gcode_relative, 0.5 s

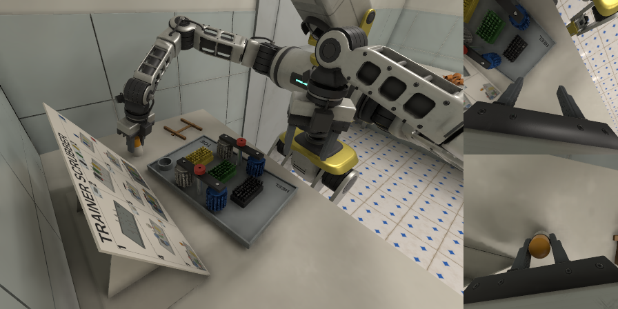R 512 -317 38, 12 -23 -97, -88 -47 0, 35. L 280 150 222, 0 0 -100, -68 73 0, 68. Base. Camera 664 355 511, -51 -60 -61, -79 61 7

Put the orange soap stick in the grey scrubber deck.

T1 G91 G1 X-4.1 Y11.9 Z29.2 A0.0 B0.0 C0.0 S24.7
